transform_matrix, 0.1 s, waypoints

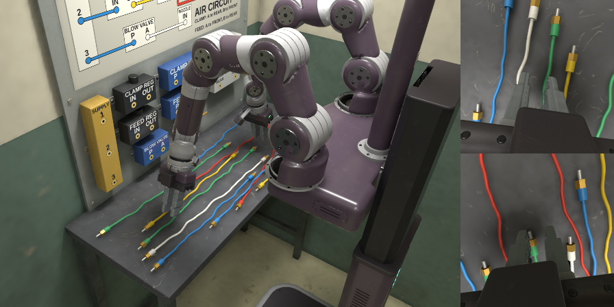R 385 -220 884, -5 -22 -97, -100 0 5, 22. L 379 263 889, -7 41 -91, 100 0 -8, 22. Base. Camera -219 857 1693, 45 -67 -59, -81 -58 3
right matrix: 0.009 -0.999 -0.049 0.385 -0.974 0.002 -0.225 -0.220 0.225 0.050 -0.973 0.884; gripper: 0.022
left matrix: 0.033 0.997 -0.068 0.379 0.911 -0.001 0.413 0.263 0.412 -0.076 -0.908 0.889; gripper: 0.022
base: 0.000 0.000 0.000

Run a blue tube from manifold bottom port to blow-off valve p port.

right matrix: 0.006 -0.999 -0.044 0.441 -0.977 0.003 -0.211 -0.187 0.211 0.044 -0.976 0.882
left matrix: 0.018 1.000 -0.017 0.447 0.905 -0.010 0.425 0.328 0.424 -0.023 -0.905 0.886
base: 0.001 0.000 0.000
